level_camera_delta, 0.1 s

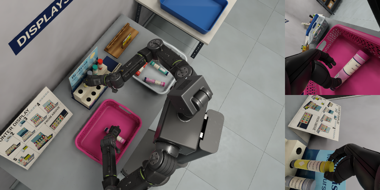R -119 1371 608, -42 70 58, -87 -14 -46, 25, tips 13 19 104, 21 56 105, 5 57 107, -8 36 47, -18 35 42. L 42 1566 337, -17 98 11, -55 0 -83, 34, tips 13 -16 105, 20 -63 106, 5 -63 105, -8 -34 56, -18 -32 50. Base. Camera 1641, 13 93 36, 99 -14 0

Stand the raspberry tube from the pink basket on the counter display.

R500500501501499500485t501521493i498490497m500488496r500500500l500500500 L499501500t499501500r500500500l501500500
